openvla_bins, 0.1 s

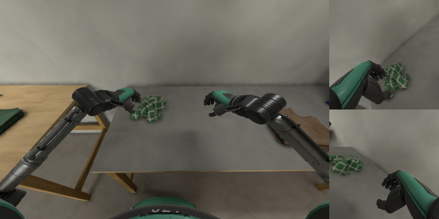R 198 -4 489, -11 46 88, -14 -89 44, 40, tips 15 19 124, 21 75 125, 4 74 125, -12 75 122, -28 76 109. L -135 -17 508, 15 48 87, -25 87 -43, 40, tips 14 -20 124, 21 -74 125, 4 -74 125, -12 -75 121, -28 -76 109. Base. Head 0 42. Camera 578, 0 -70 -71

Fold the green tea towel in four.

128 128 128 128 128 128 107 128 128 128 128 128 128 128 128 128 128 128 128 128 128 128 128 128 128 128 128 128 106 128 128 128 128 128 128 128 128 128 128 128 128 128 128 128 128 132 128 128 128
